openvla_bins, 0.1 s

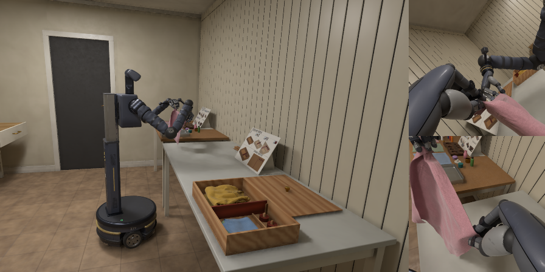R -179 -140 2160, -45 79 41, 44 -21 87, 0, tips 15 40 125, 21 51 126, 6 48 125, -12 47 122, -28 49 109. L -281 -266 2315, 40 77 -49, -20 60 77, 0, tips 14 -43 124, 22 -50 126, 2 -48 126, -13 -47 122, -28 -49 109. Base. Camera 605, 4 -98 -21

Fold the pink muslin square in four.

127 125 123 127 130 125 1 128 128 128 128 128 128 128 128 128 128 128 128 128 128 128 125 131 127 130 124 129 0 128 128 128 128 128 128 128 128 128 128 128 128 128 128 128 128 128 128
